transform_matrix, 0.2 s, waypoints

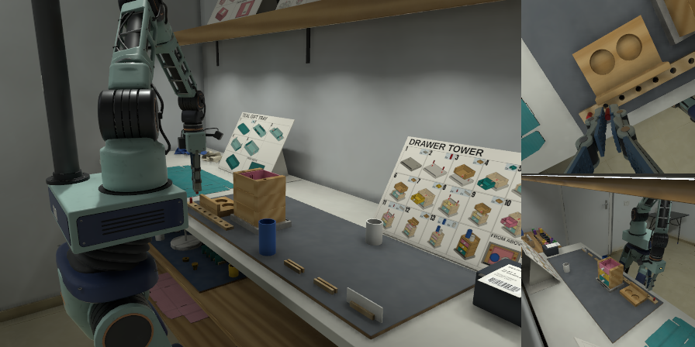R 346 395 94, 1 0 -100, -25 -97 -1, 9. Base. Camera -213 -849 466, 53 81 -24, 83 -55 -1
matrix: 0.969 -0.247 0.014 0.346 -0.247 -0.969 0.004 0.395 0.013 -0.007 -1.000 0.094; gripper: 0.009
base: 0.000 0.000 0.000

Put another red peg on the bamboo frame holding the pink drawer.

matrix: 0.966 -0.259 0.009 0.360 -0.259 -0.966 -0.003 0.362 0.010 0.000 -1.000 0.134; gripper: 0.000
